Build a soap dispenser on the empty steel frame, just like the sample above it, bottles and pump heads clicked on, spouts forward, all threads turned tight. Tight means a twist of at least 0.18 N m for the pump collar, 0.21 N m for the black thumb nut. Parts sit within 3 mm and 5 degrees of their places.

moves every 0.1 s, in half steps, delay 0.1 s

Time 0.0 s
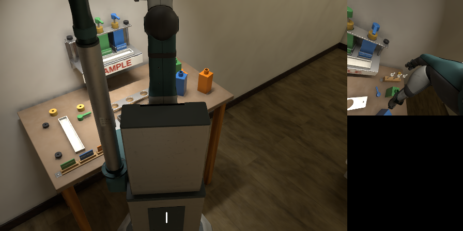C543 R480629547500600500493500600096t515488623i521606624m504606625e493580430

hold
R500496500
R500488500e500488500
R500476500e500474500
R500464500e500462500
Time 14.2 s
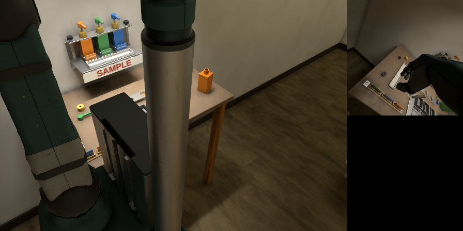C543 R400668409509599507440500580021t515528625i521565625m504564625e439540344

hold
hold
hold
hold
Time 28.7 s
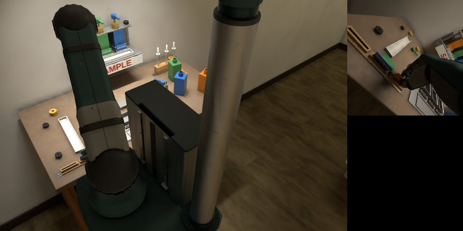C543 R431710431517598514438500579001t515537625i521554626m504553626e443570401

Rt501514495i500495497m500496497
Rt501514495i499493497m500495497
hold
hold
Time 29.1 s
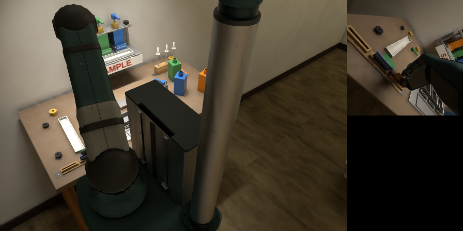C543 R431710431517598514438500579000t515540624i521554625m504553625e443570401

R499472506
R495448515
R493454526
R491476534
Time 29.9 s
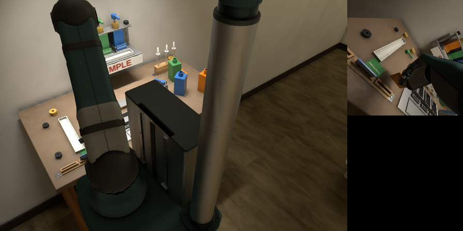C543 R429702438518597514439500579000t515540624i520554625m504553625e446563396

hold
hold
B499500500
B492500500
B479500500
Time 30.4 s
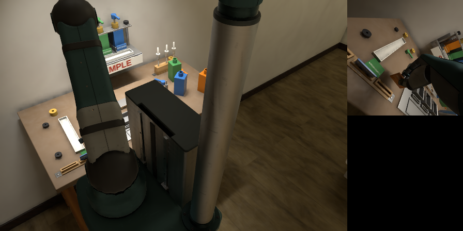C543 R429703438518597514439500579000t515540624i520554625m504553625e446564396

B464500500
R505500504 B452500500
B444500499
B442500499
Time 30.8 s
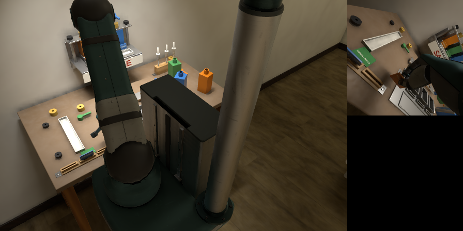C543 R440703447518597514439500579000t515540624i520554625m504553625e457564405

B443500500
B449500500
B459500500
B473500500
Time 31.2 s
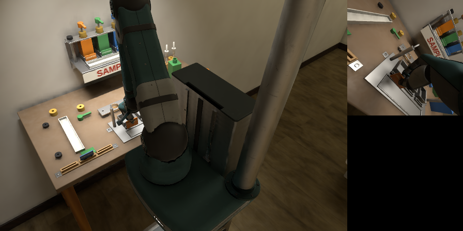C543 R459703462518598514439500579000t515540624i520554625m504553625e476564419

B488500500
hold
hold
hold
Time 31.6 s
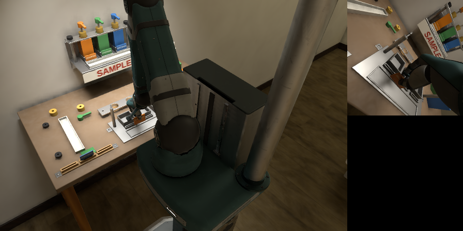C543 R465703466518597514439500579000t515540624i520554625m504553625e482564424

hold
R478500502504496502500
R456502505505492504500
R456504505505492504500
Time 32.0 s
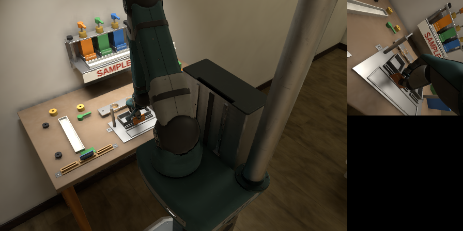C543 R463702466517597515438499578000t515540624i520554625m504553625e481564424

R466504503505494504500
R478506500504496502500
R487510499
hold
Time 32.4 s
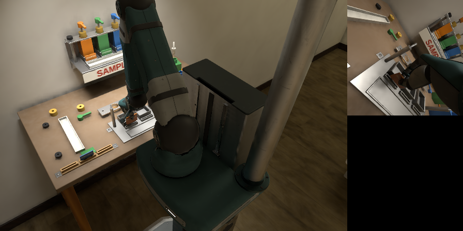C543 R456704467514597519434495575000t515540624i520554625m504553625e476566424

hold
R500500500
hold
R500502500500500500500
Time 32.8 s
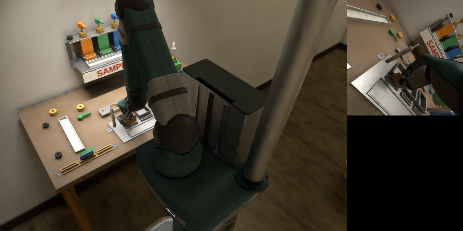C543 R455705467514597519434495575000t515540624i520554625m504553625e476567425

hold
hold
hold
R499508498
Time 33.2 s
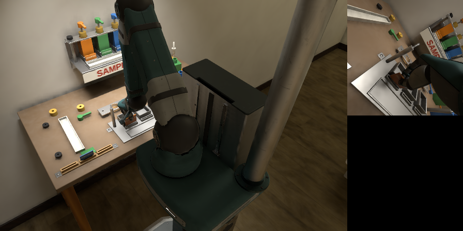C543 R455705467514597519434495575000t515540624i520554625m504553625e476567425

R499518498
R498518501
R498514501
hold
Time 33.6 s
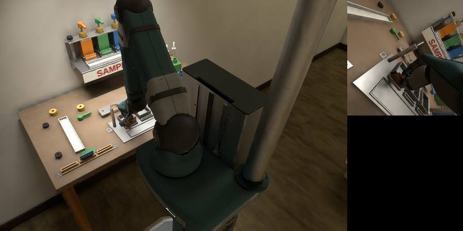C543 R455708467514597519434495575000t515540624i520554625m504553625e475570427

hold
hold
R502502499t500506498i500496499m500497499
Rt501500500i500499500m500499500
R500502500t500498500i500502500m500502500
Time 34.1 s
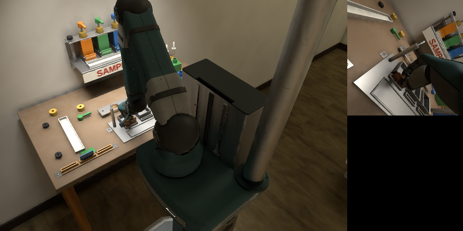C543 R455709467513597519434495575000t515540624i520554625m504553625e474571427

R500496500t500496500i500504500m500504500
R500468500t500491500i500511500m500512500
R500438500t500491500i500511500m500510500
R500414500t500494500i501506500
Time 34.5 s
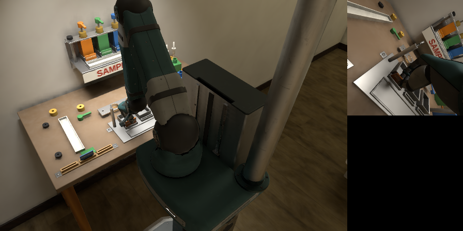C543 R455706467514597519434495575009t515535624i520559625m504558625e475568426

R495404496498500501500
R480410487496500505500
R463426472494500509500
R446466456491502513500
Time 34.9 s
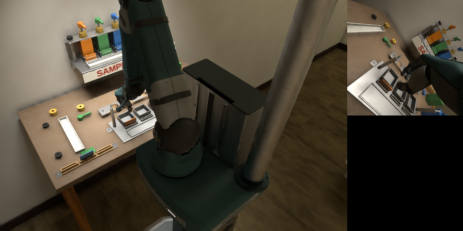C543 R453687466512598518434494575021t515529624i521565625m504565625e481553411

R434508445488502515500
R429532436486502516500
R431538433485502517500
R435540428485502517500
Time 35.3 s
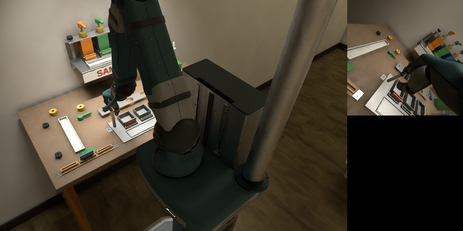C543 R440686454502599510436493576021t515529624i521565625m504565625e477552405

R440540425485502514500
R443540422484502515500
R445542421484502515500
R451540420484502512500
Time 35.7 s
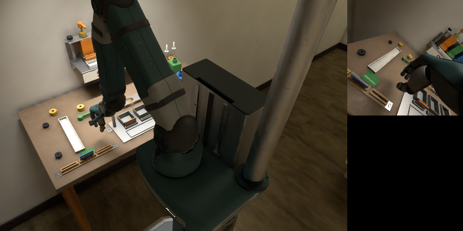C543 R427694439491600499438495578021t515529624i521565625m504565625e465557406

R459536424483502511500
R470530438487502509500
R478524455492500505500
R486518474495500503500
